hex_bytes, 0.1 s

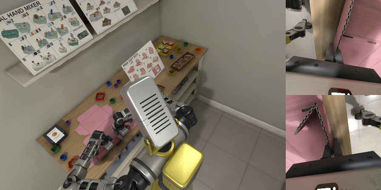R -263 1105 605, -10 99 -11, 74 0 -67, 7. L -330 1105 534, 10 99 13, -74 -1 67, 3. Base. Camera 1133, -7 74 67, 100 10 0

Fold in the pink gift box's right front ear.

805805847800800800FFB7FF8057A6806805805FFF800800800
